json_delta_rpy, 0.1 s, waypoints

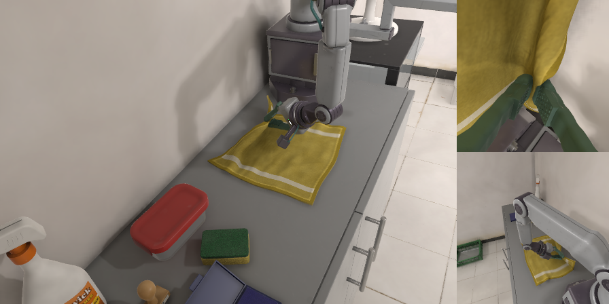R 255 6 866, -27 -81 -52, 3 -54 84, 3. Camera 959 387 1434, -61 -47 -64, -53 84 -11

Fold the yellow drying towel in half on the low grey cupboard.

{"arm": {"position": {"x": -4.5, "y": 24.3, "z": -1.2}, "rotation": {"roll": -0.7, "pitch": 0.6, "yaw": -1.1}, "grip": 0.00}}
